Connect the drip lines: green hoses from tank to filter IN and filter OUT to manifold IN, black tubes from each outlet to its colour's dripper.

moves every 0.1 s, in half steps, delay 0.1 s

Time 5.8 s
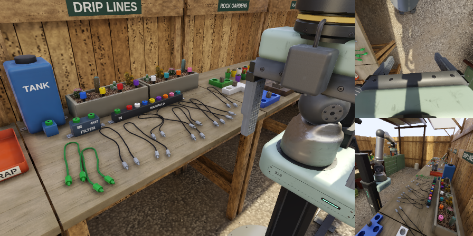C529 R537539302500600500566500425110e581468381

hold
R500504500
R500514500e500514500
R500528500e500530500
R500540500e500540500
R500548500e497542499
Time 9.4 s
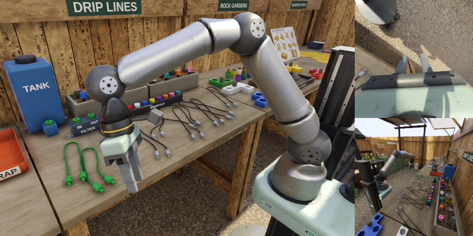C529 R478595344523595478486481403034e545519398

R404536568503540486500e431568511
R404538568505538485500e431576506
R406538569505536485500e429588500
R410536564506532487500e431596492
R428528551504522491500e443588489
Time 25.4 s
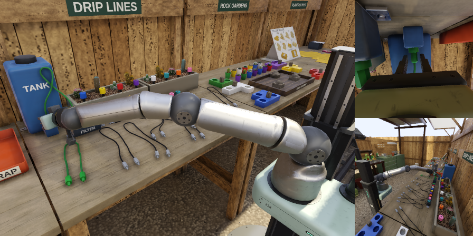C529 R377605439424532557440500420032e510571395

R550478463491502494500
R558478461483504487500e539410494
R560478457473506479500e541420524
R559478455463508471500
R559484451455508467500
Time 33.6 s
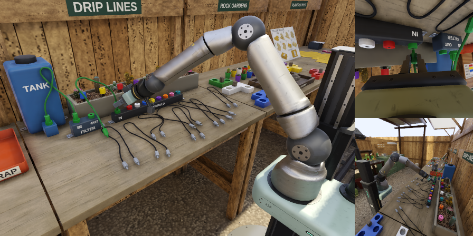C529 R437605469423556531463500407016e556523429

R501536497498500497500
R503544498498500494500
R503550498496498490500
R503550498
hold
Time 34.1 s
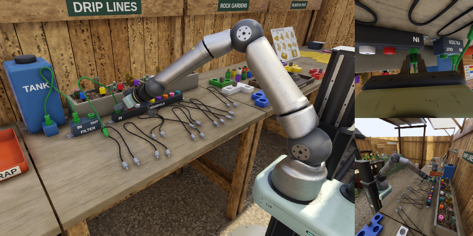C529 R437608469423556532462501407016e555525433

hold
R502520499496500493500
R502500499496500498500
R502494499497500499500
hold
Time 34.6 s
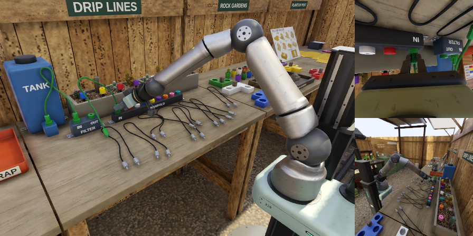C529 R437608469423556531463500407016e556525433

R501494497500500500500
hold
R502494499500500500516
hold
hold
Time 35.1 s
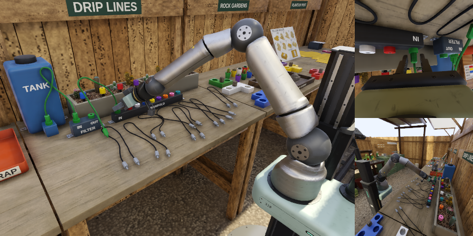C529 R437607469423556531463500407032e556525433

hold
R502500499
R511492495
R522482490502502499503e516478480
R530478483504508500500e513468456
R530478481509516499500e501466435
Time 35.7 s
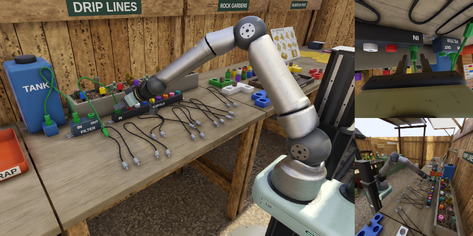C529 R440605468424556532462501408035e558522431

R531476478513526494500e491466411
R530476476516534492500e482472405
R516482473514536489500e474488422
R502496473511536484500e464506452
R492502469509536480500e458518472
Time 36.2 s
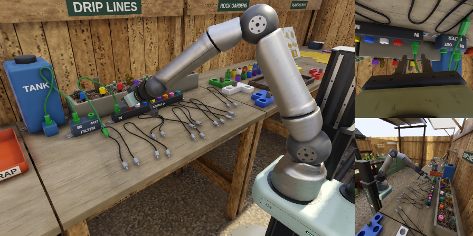C529 R447599462437555555441513420035e556515410

R491504463498530475500
R488504455481520470500
R485506450460504466500
R481508448440488469500e494526568
R479508449437478479500
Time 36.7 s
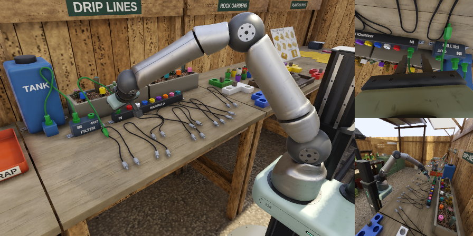C529 R444600451466574558431522431035e547520409

R477510453446474489500
R477514456459474495500
R479518463468478499500
R481522474479484501500
R484526482489492502500
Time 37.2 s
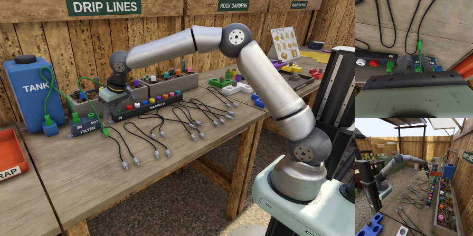C529 R438603438468594512449494414035e545528425

R488522489494496502500
hold
hold
hold
R500504500500500500491
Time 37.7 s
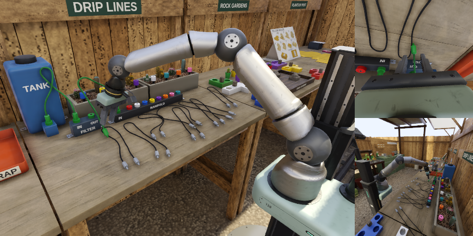C529 R436607435467594505453489412035e543531428

R497518499501500502500
R493536500502502503500
R488548500504502502500
R485550502503500505500
R484540505502500503500e484522508
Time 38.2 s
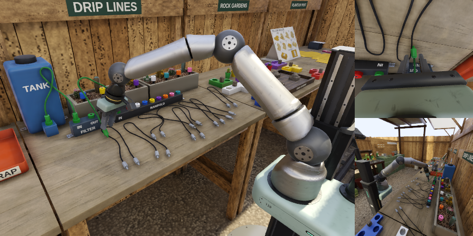C529 R434614435466594507452489413026e541533427

R486524504
R489512502
hold
hold
R501500502500500500474
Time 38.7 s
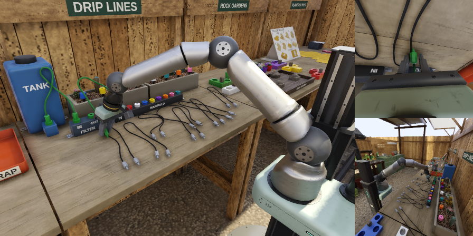C529 R431620436464593508453489413026e538537429

hold
R500500500
hold
hold
hold
R503480501501500502500
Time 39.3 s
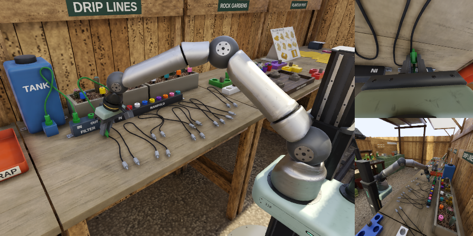C529 R431620436464593508453489413015e538537429

R504458502502500503500
R498444508508500509500
R487442517515498519500
R478442526523498528500
R474444533529498534500
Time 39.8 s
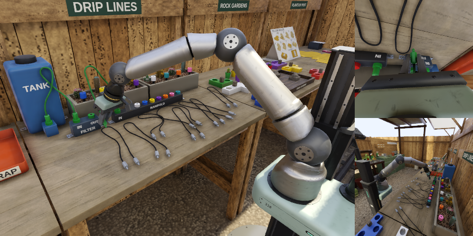C529 R430607439454588515454492411015e543531426

R465452534528496537500
R459460536526496533500e500486469
R452478533519498523500e481508481
R448492531512500516500
R457506525505500508500
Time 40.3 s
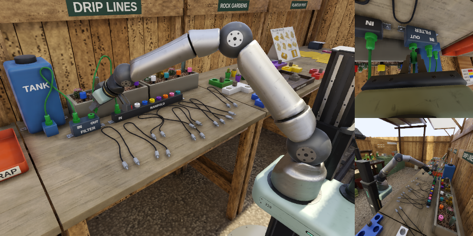C529 R419597448432567531458500409015e544526418

R469508515
R487506509
R497502502
hold
hold
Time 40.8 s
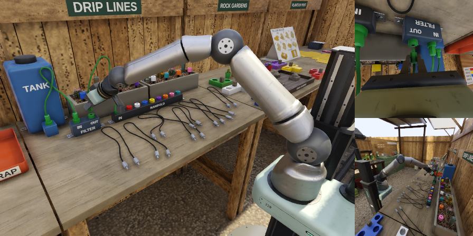C529 R413599451431565532458500409015e539531419

hold
R502504499503500501500
R502510499
R501514497501500502500
R499518498
R499528498499500498500
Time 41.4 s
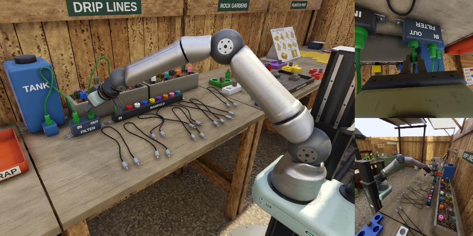C529 R414600451430564533458501409015e538531418

R501538502498500497500
R503546498497500492500
R503554498496500490500
R503548498496500490500
hold
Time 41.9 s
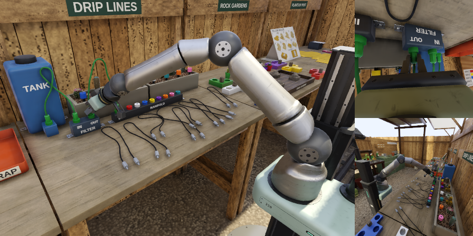C529 R413604451430563533458501409015e536532417

hold
R502522499498500494500
R502500499499500498500
R502496499500500500500
R502494499
hold
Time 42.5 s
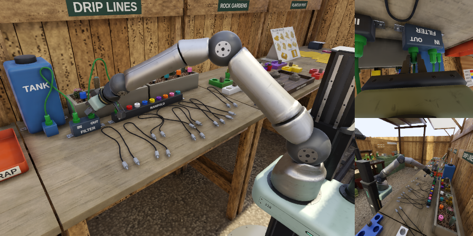C529 R413604451430564533458501409015e537532416

hold
R502494499500500500517
hold
hold
hold
R510496496500500500496
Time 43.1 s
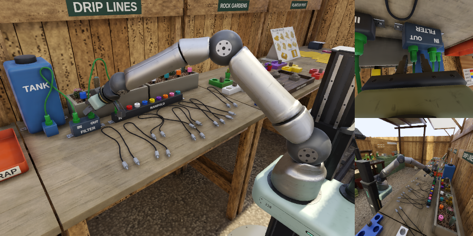C529 R414603451430564533458501409032e537531416

R526480488
R552466481499502498500e543454489
R580462480494506494500
R600474498491510489500
R610494525486514483500
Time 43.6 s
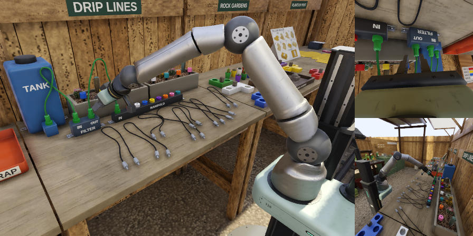C529 R427596447433566533455499410028e546522414

R613508547481516477500
R611512555478518476500
R609512556477520475500
R610514558477520475500e554494539
R611514559477518475500
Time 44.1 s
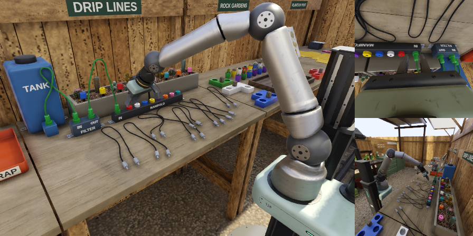C529 R458598460453584529440495420028e564514420

R611514560477518475500
R609514556474518474500
R610514558472516475500
R609512559473516477500e534508538
R610512558475516476500e532512539
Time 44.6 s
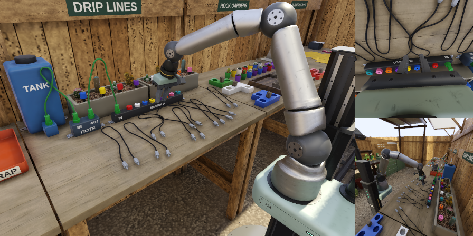C529 R488601476478597514427493432028e576513429

R610512558474516478500e526514538
R610514558473516479500e523518540
R609514559473516479500e522522545
R608512557473516479500e521528548
R609512556473516479500e521532548
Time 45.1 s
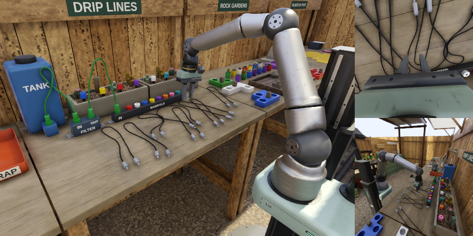C529 R518604492498600491416493446028e584517440

R609512556474518481500e521538551
R608512557474518481500e520542554
R608512557472518482500e518548558
R606512556473516484500e519554556
R606512556476516485500e520558554
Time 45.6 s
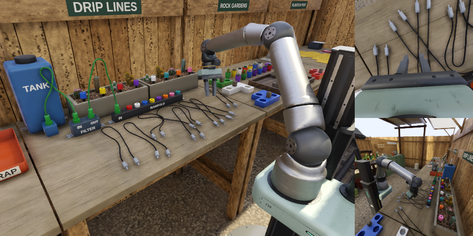C529 R548608508510593464407496463028e590528454

R592512548481514486500e517554546
R568508535487508491500
R542504521492504495500
R517502508
hold
